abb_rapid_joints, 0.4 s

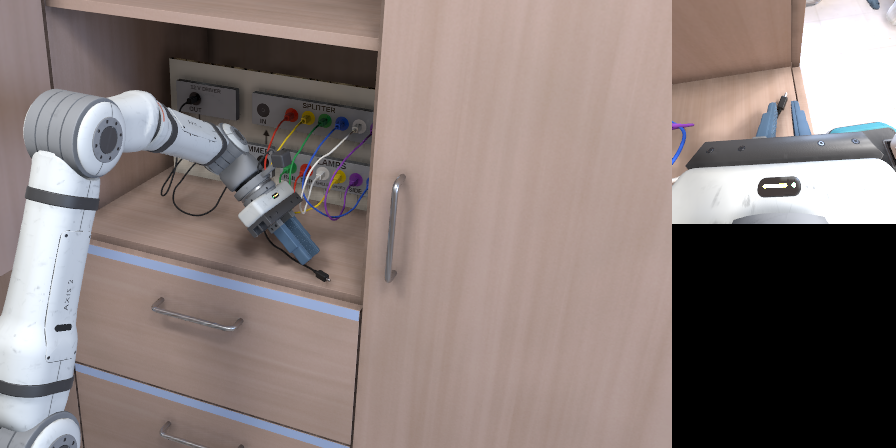R joints 2 17 99 -50 74 112, 550 -181 45, -6 -74 -67, -100 8 0, 20. Torso joints 316. Base. Camera -530 -619 655, 85 31 -43, 36 -93 5
MoveAbsJ [1.9,17.3,99.3,-50.1,74.2,111.7], vmax, fine, tool0;
g_MoveTo 19.7;
Set_torso [316.1];
Set_base [0.0,0.0,0.0];

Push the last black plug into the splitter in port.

MoveAbsJ [4.0,25.2,89.2,-45.4,86.0,119.8], vmax, fine, tool0;
Set_base [-0.1,0.0,0.0];
